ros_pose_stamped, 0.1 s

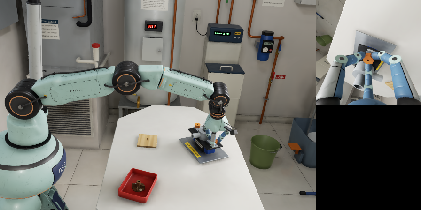R 715 119 94, 10 24 -97, -97 -19 -15, 21, tips 0 -17 146, 14 9 144, -18 11 147. Base. Camera 475 -980 807, -1 89 -45, 100 4 5
pose: {position: {x: 0.7146, y: 0.1195, z: 0.0944}, orientation: {x: -0.770, y: 0.625, z: 0.035, w: 0.126}}
gripper: {position: 0.0210}
thumb: {thumb_x: 0.0000, thumb_y: -0.0175, thumb_z: 0.1464}
index: {index_x: 0.0142, index_y: 0.0092, index_z: 0.1442}
middle: {middle_x: -0.0182, middle_y: 0.0106, middle_z: 0.1470}
base: {forward: 0.0000, left: 0.0000, turn_left: 0.000}

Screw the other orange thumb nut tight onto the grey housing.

pose: {position: {x: 0.7148, y: 0.1218, z: 0.0933}, orientation: {x: -0.768, y: 0.626, z: 0.036, w: 0.129}}
gripper: {position: 0.0064}
thumb: {thumb_x: 0.0000, thumb_y: -0.0087, thumb_z: 0.1420}
index: {index_x: 0.0025, index_y: 0.0060, index_z: 0.1402}
middle: {middle_x: -0.0031, middle_y: 0.0008, middle_z: 0.1394}
base: {forward: 0.0002, left: 0.0001, turn_left: 0.000}
